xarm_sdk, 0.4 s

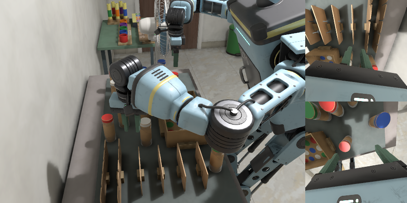R 377 -244 186, 1 0 -100, 0 -100 0, 110. L 553 275 202, 0 0 -100, 99 -15 0, 26. Base. Camera 475 909 752, 1 -81 -58, -100 1 -3
right.set_servo_cartesian([376.7, -244.0, 185.8, 180.0, -0.6, 0.0])
right.set_gripper_position(850)
left.set_servo_cartesian([553.5, 275.3, 201.7, -179.8, 0.2, 81.1])
left.set_gripper_position(203)
base.move(0.0, 0.0, 0.0)

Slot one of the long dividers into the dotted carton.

right.set_servo_cartesian([376.7, -243.9, 186.0, 180.0, -0.6, 0.0])
left.set_servo_cartesian([603.8, 303.9, 171.0, -180.1, 0.3, 94.4])
